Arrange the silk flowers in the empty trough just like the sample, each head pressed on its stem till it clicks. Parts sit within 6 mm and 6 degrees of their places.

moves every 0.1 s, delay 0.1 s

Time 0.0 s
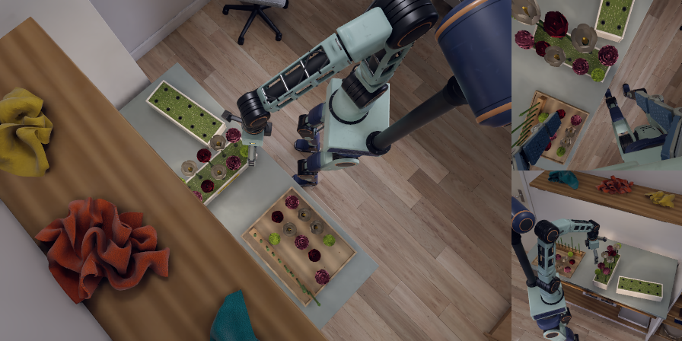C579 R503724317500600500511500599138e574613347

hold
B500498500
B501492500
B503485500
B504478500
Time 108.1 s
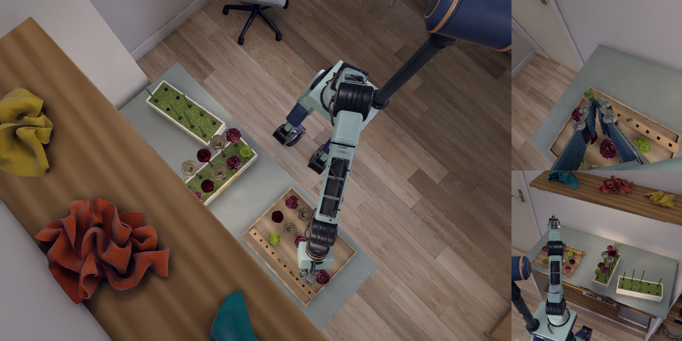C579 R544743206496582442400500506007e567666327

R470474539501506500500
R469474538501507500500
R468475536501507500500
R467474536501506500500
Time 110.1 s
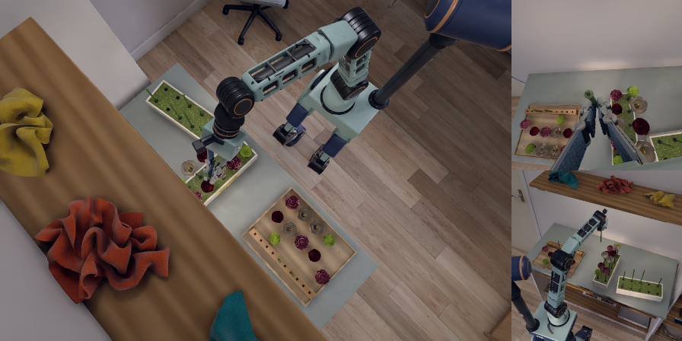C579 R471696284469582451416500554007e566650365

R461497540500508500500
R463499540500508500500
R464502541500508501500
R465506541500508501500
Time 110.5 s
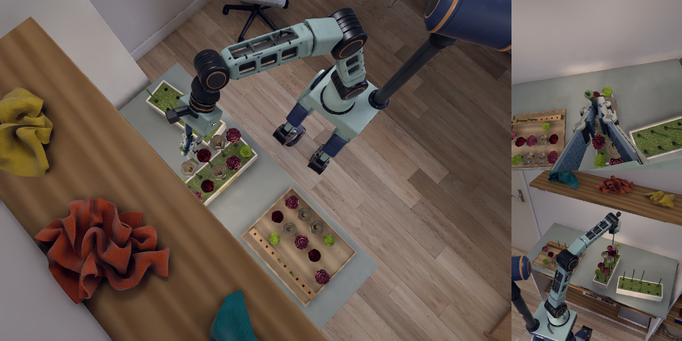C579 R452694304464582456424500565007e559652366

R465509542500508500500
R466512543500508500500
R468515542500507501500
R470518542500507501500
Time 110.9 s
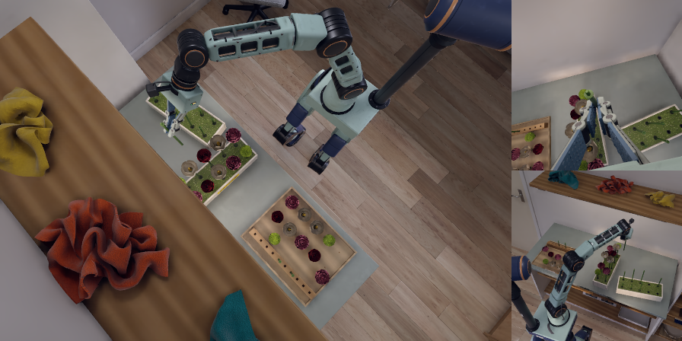C579 R437699323459582461432500573007e552655368

R471521542500507500500
R471524542500508500500
R474525540500507500500
R476527540501506501500
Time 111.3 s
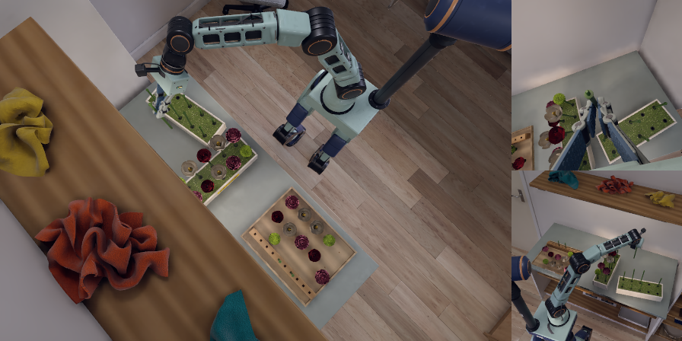C579 R426707339455582465439501579007e545659372

R477530539501506501500
R478533539500507500500
R479535537500507500500
R481537536500506500500
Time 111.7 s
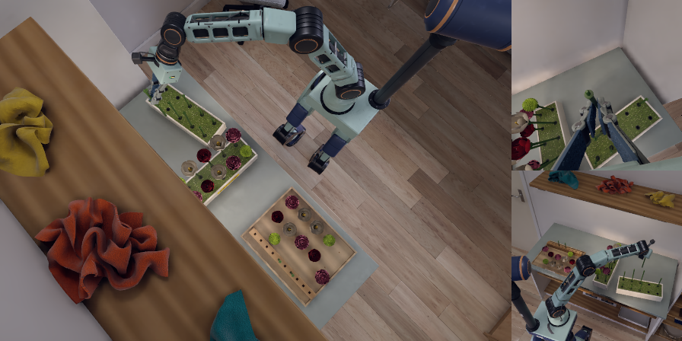C579 R415722359452582470448500585007e538663376

R483540534500506500500
R484542531500506500500
R487541525500506501500
R490541520501505501500
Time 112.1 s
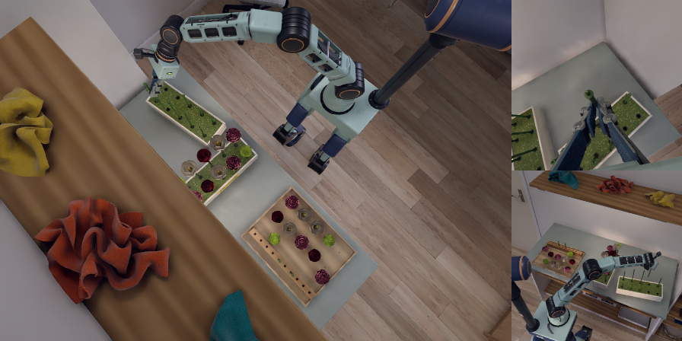C579 R408740373449582474455501589007e530669381

R495531512501504500500
R498521505500503500500
R500511501
hold
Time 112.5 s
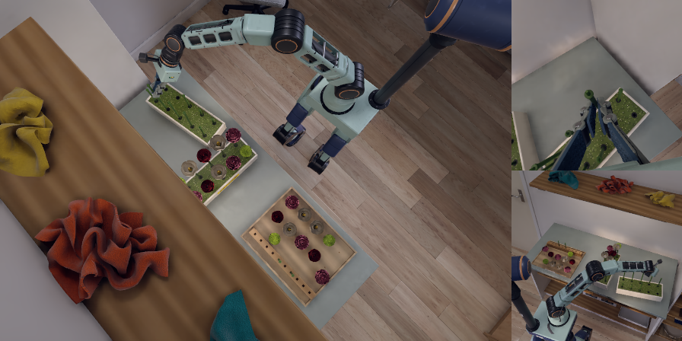C579 R406752378448582477460500592007e527672383

hold
hold
R501504502
R502508504
R501508503
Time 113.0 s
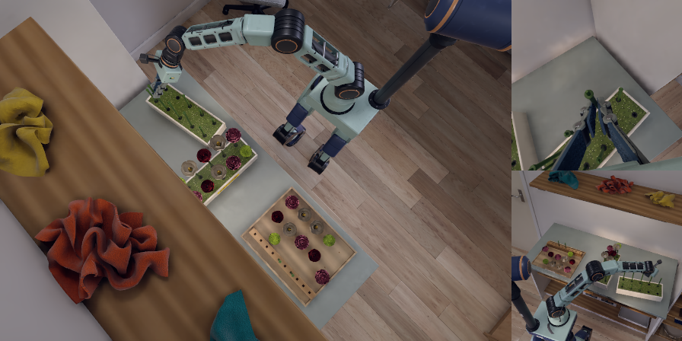C579 R406753378448582477460500592007e527672383

R500507501
R500509500
R500510500
R500506500
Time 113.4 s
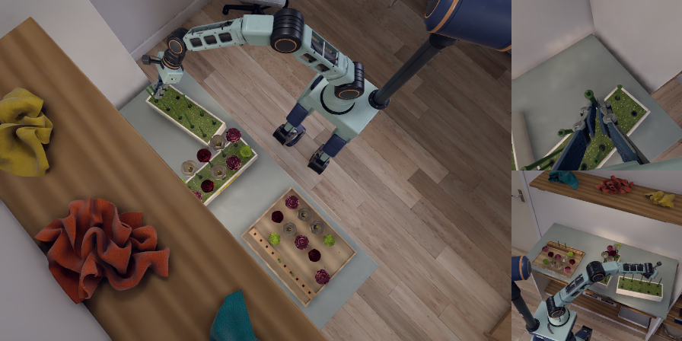C579 R406756379448582477460500592007e526673384

hold
hold
hold
R500500500
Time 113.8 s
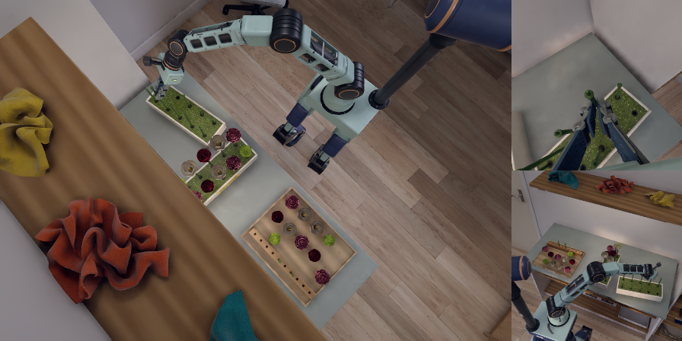C579 R406758379448582477460500592007e526674384

R500502500
R500509500
R500516500
R500519500
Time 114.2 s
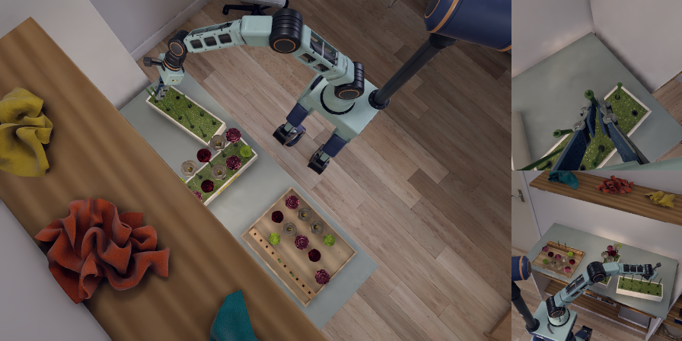C579 R406760379448582477460500592007e525674384

R500518500
R500514501
R500509500500500500515
R500503500
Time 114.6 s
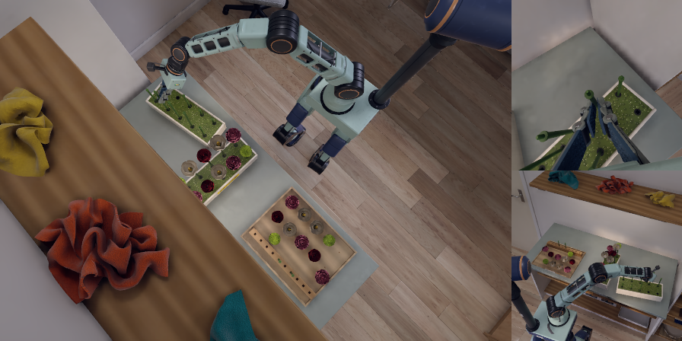C579 R406767379448582477460500592007e523676385

hold
hold
hold
hold
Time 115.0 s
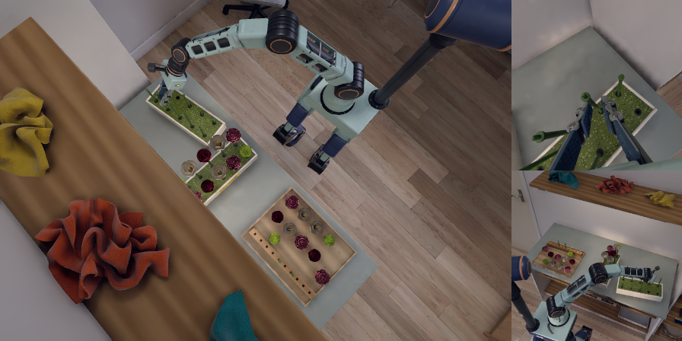C579 R406768379448582477460500592022e523676385

R507494503
R514487506
R523479508500499500500
R528475506500498499500
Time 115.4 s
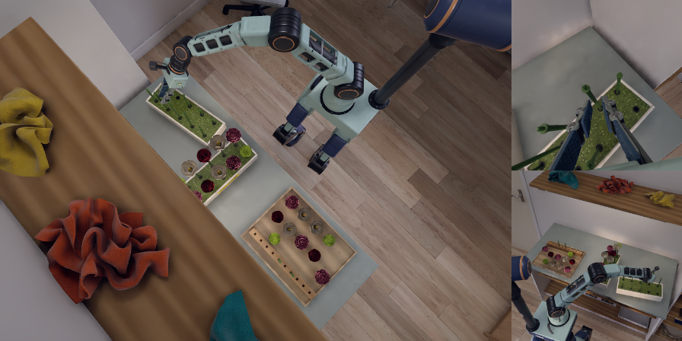C579 R409765380447582477460500592022e526673386

R532471498500496499500
R535468488500495499500
R535468477501494499500
R532470469501494499500
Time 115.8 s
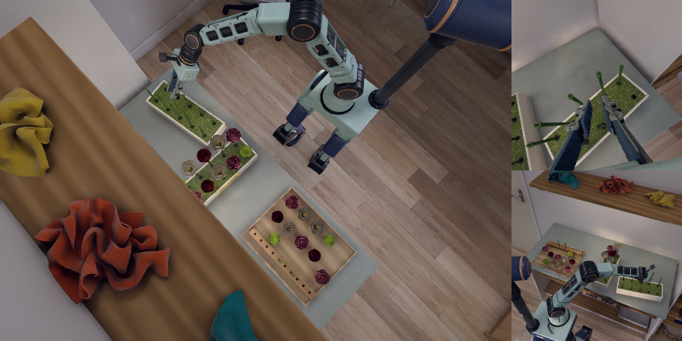C579 R423753379449582475456500590022e539662386

R529473464500494499500
R528475462500494499500
R526477459500494499500
R525478456500494499500
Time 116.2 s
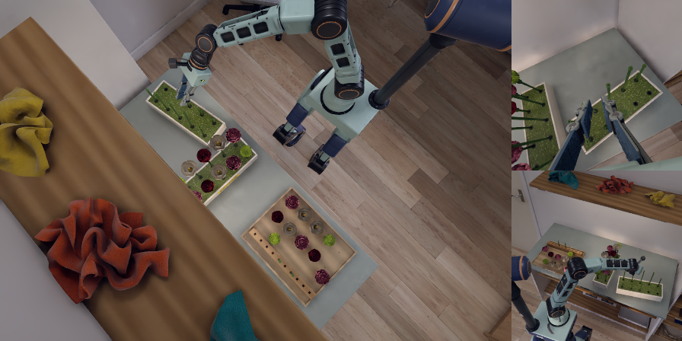C579 R436741365451582471448499585022e553654381

R524481457500494499500
R524483456500494499500
R524485454500493499500
R524487454500493499500
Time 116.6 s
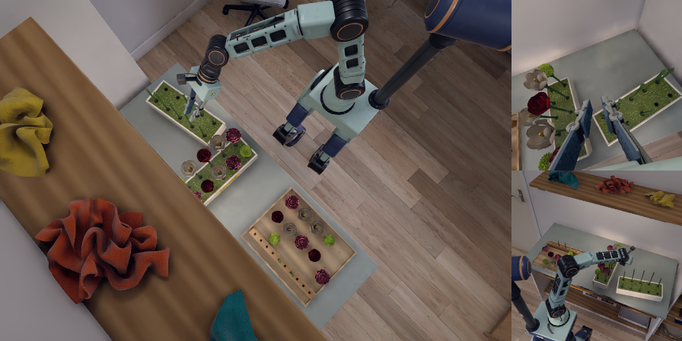C579 R446733348454583468442500581022e563650377

R524489454500493499500
R524492452501492499500
R525495452500492499500
R526498453500492499500
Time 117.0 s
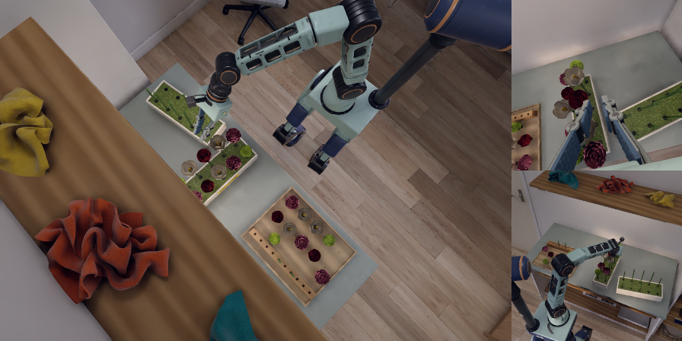C579 R456727327459584464434500575022e568649374

R527500453500492500500
R527503453500492500500
R527507455500492499500
R528510456500492499500
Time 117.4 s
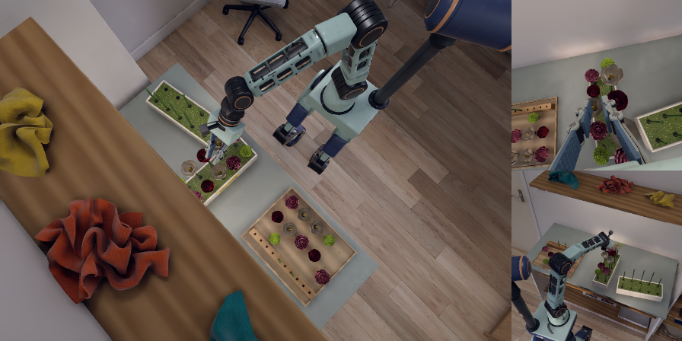C579 R469727304464584459424499565022e570648371

R529513456500491499500
R530515458500491500500
R530517459500492500500
R531518461501493499500
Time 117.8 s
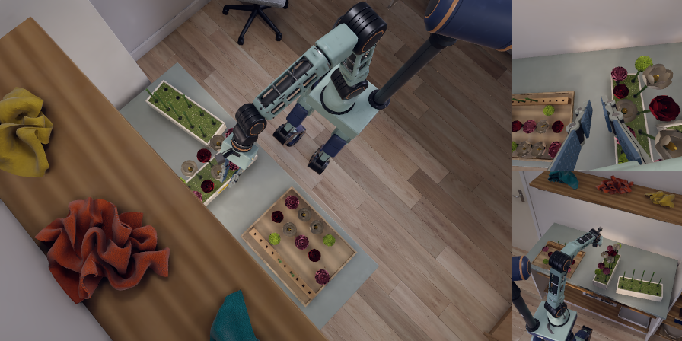C579 R481733285471585456416500555022e569649367

R532519461501492499500
R532520462500492500500
R532521463500493500500
R532521463500493500500
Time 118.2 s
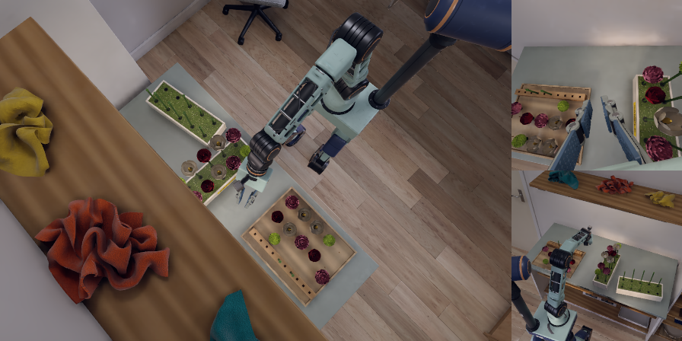C579 R495741268476585454411500545022e567651361

R532521463500493500500
R532520464500493499500
R533520463500493499500
R532521463500493500500
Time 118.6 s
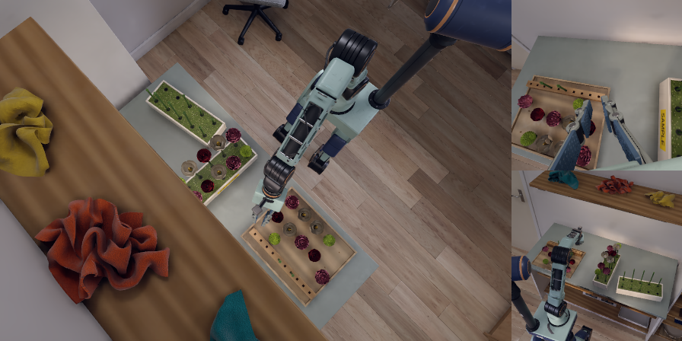C579 R509750251482586452406500535022e564654352

R533521462500494500500
R532520462500494500500
R531519462500494500500
R530520462500494500500
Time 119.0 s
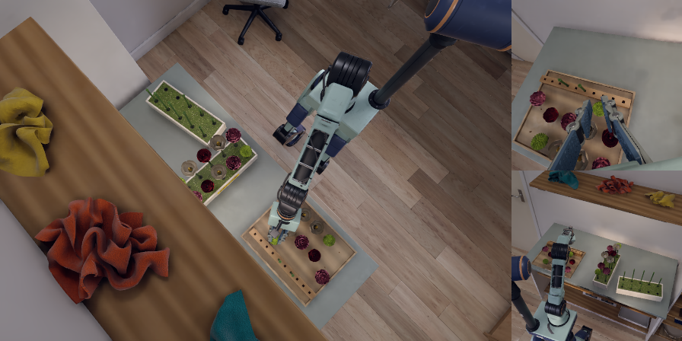C579 R523759234487586451403500526022e563659340

R529522460500494500500
R526522461500494500500
R521524464500494499500
R516524468499495499500
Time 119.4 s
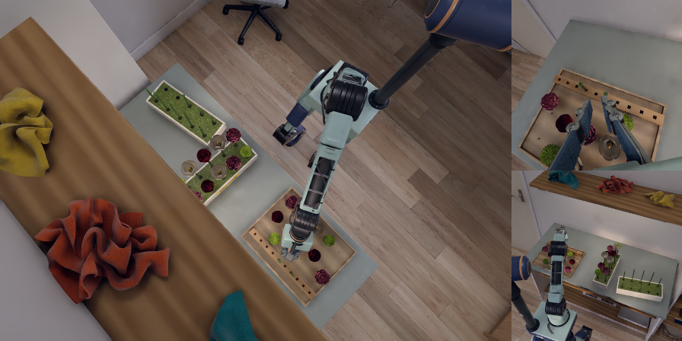C579 R535769217491587451401499517022e563668326

R509522476499497500500
R503516486
R500508494
hold
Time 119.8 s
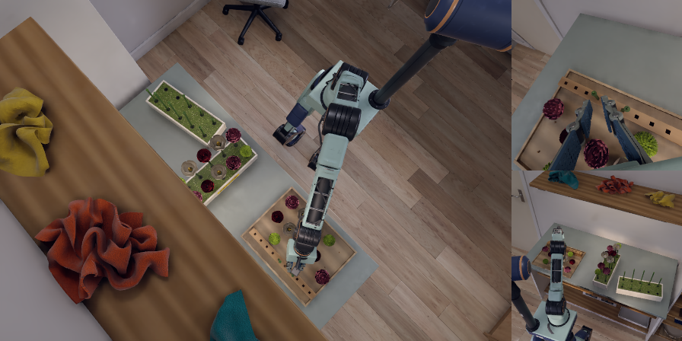C579 R540778206494587451401500512022e562677317

hold
hold
R500506497
R500513493
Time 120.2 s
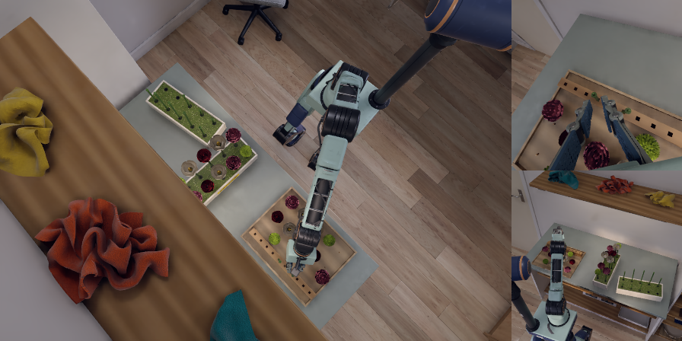C579 R539779206494587450401500512022e562678316

R499518490
R498519489
R499515491
R500511494
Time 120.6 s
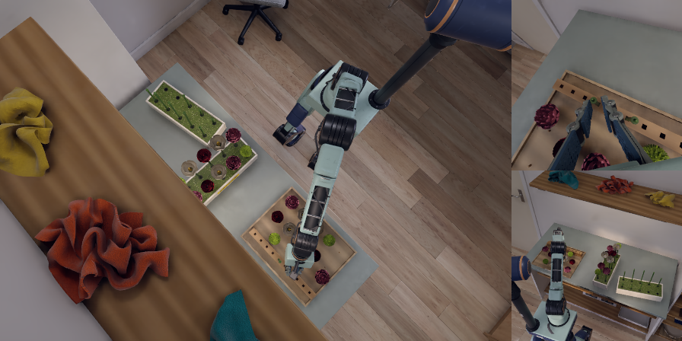C579 R539785202494587451401500512022e561683312

R500505497
hold
hold
R500500501500499500478
hold
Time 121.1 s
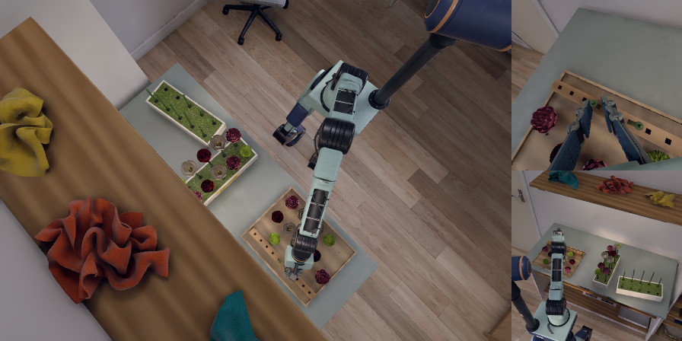C579 R539788200494587450401500512022e561686310

R499500500500500500500
hold
hold
hold
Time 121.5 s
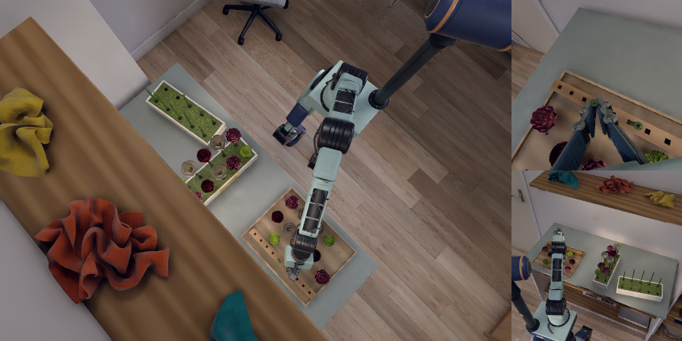C579 R539788200494587450401500512007e560686310

hold
hold
R500491500
R500480500
R500469500
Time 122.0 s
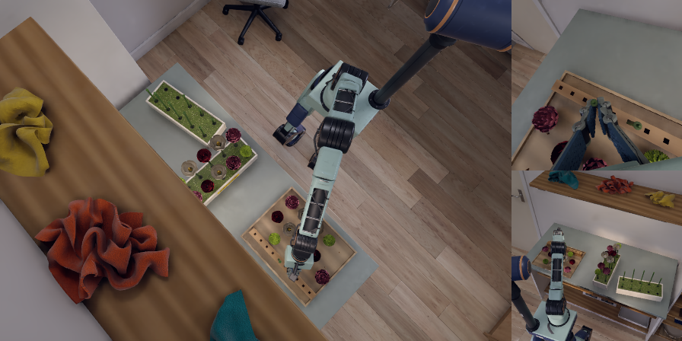C579 R539786200494587450401500512007e561685311

R499464502
R495458509500501500500
R490455517500502500500
R485459526500504500500
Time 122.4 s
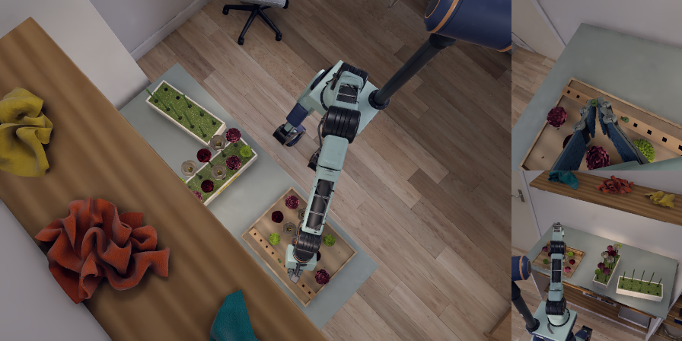C579 R538772202493586450401500513007e562678316

R480465532501505500500
R477469536501505500500
R476471537501505499500
R475473538501505499500
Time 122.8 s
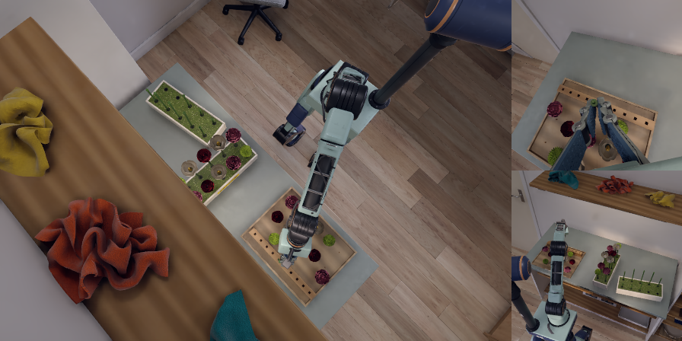C579 R528754218490586451402500520007e563666329

R475475538500505500500
R473476538500506500500
R472476539501506500500
R472477539501505500500
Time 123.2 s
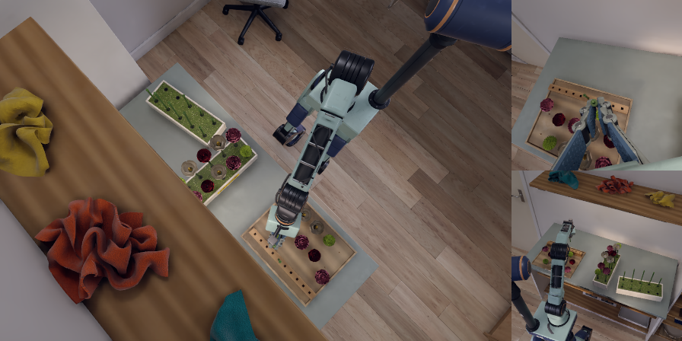C579 R519744232486586451404500527007e564658342

R472477539501505500500
R472478539501506500500
R472479539500506500500
R472480539500506500500
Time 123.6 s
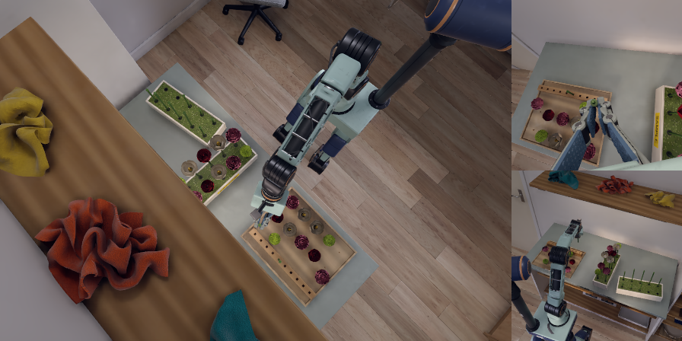C579 R505732252482587453407500536007e566653354

R471480540501506500500
R471480539501506500500
R470481541501507500500
R471483541500507500500
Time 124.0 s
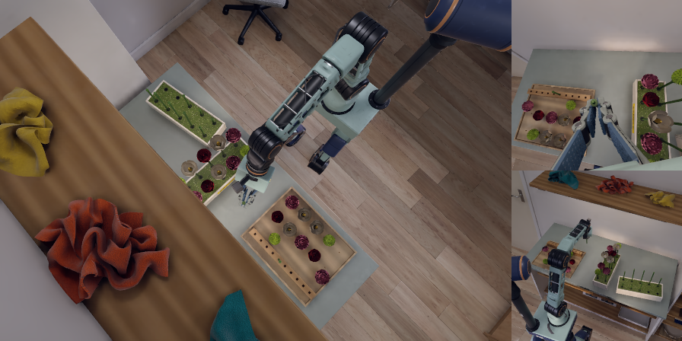C579 R493723270478587455411500545007e569650362

R471484541500507500500
R470485542500507500500
R470487542501507500500
R470489543501507501500
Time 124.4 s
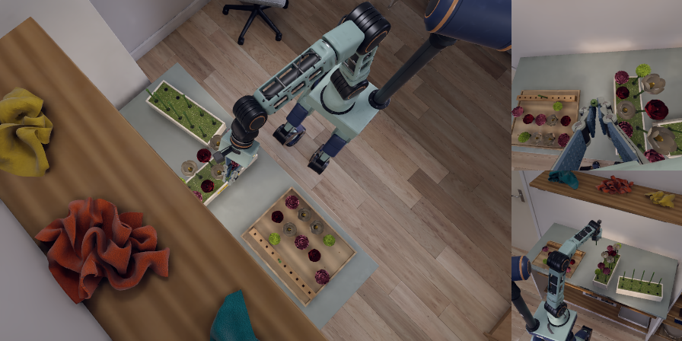C579 R482717286474587457415501553007e571649367

R471491543501507501500
R471492544500507500500
R471495544500507500500
R471498545500508500500
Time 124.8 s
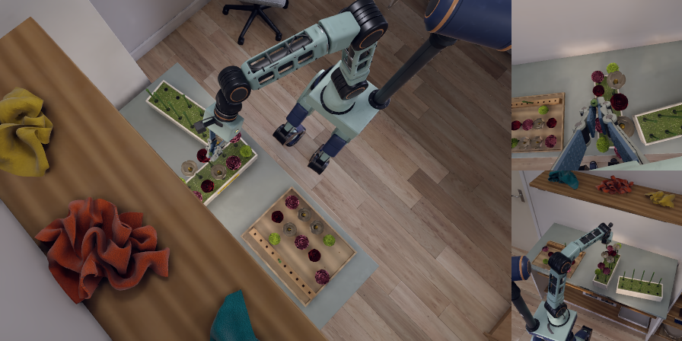C579 R468713307469587461422500562007e570648370

R471500545500508500500
R472504545501507500500
R472507545501507500500
R473509544500507501500
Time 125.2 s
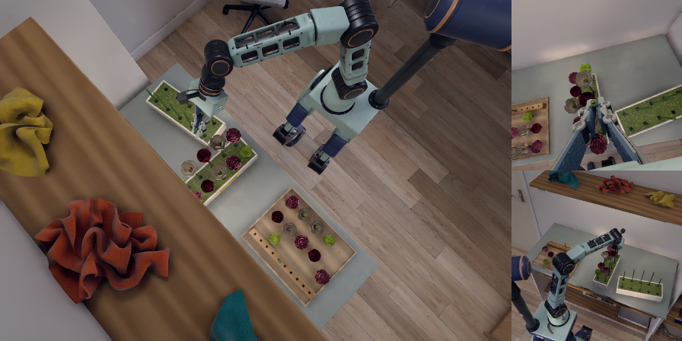C579 R455713328465587465429500571007e566649372

R473512545500507501500
R473515544500507500500
R474517542500506500500
R474520542500506500500
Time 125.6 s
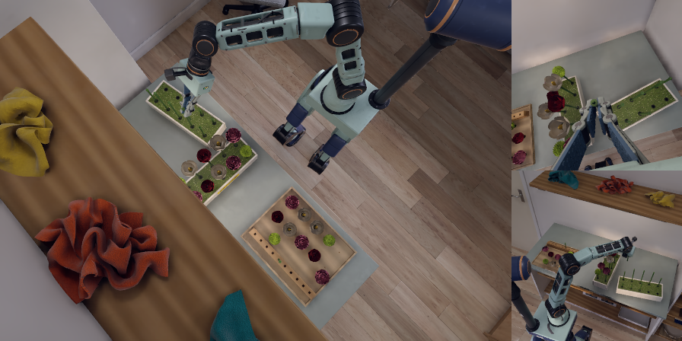C579 R444719347462587468437501578007e559651374

R475523542500506501500
R475525540501506501500
R476527539501506500500
R477530538500506500500
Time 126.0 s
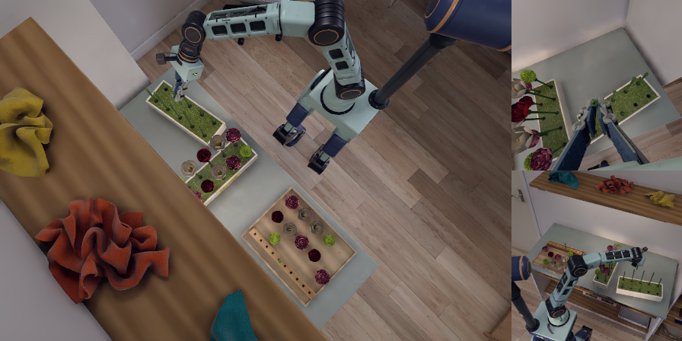C579 R433729365459587472444500583007e550656377

R477532536500506501500
R479534533500506501500
R480537531500506501500
R482541529501506500500
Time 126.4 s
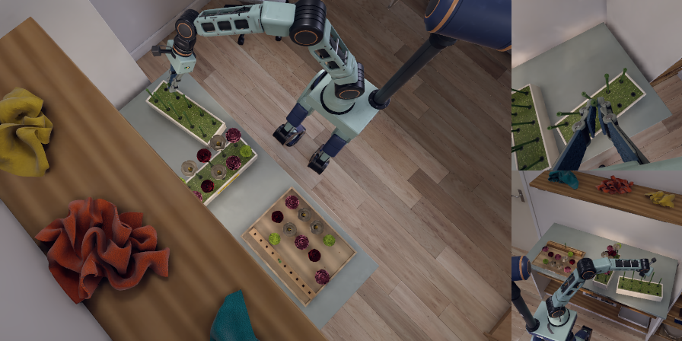C579 R423744380457587475451500587007e539662382

R484543525501505500500
R487543518500505501500
R491540513500505501500
R496531507
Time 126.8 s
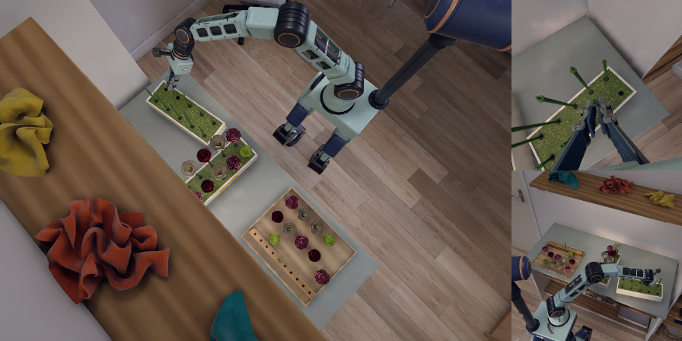C579 R417760390455587479457500590007e529670386

R499522503500502500500
R500510502
hold
R500500500
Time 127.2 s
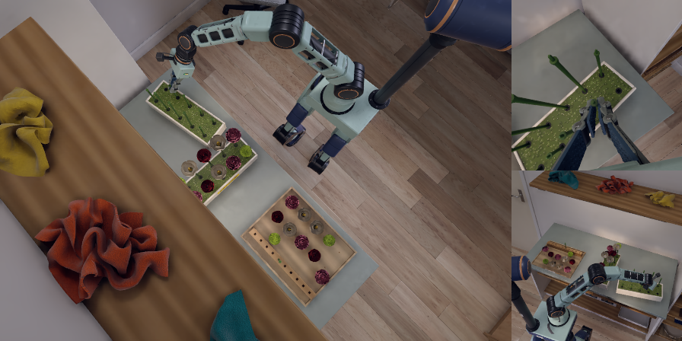C579 R416770392454587480460500592007e526674387

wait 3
R501503500
R501508501
R500509501
R500507500
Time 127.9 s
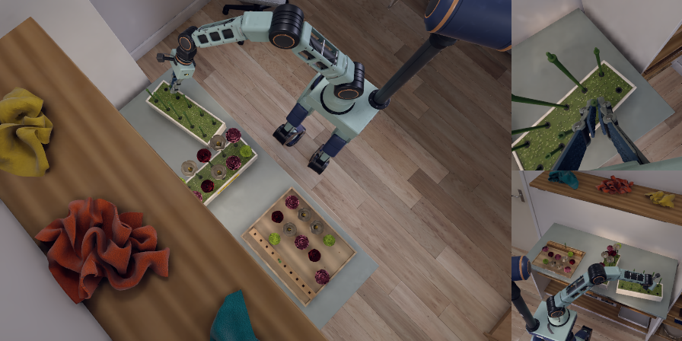C579 R416771392454587480460500592007e526674388

R501508499
R500510500
R500507500
hold
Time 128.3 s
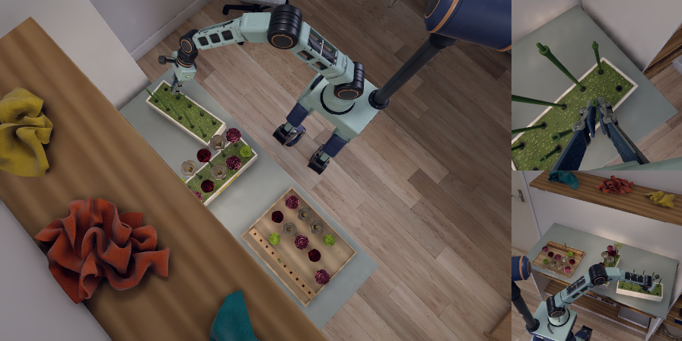C579 R417776392454587480460500592007e525675388

hold
hold
R499509500
R500517500
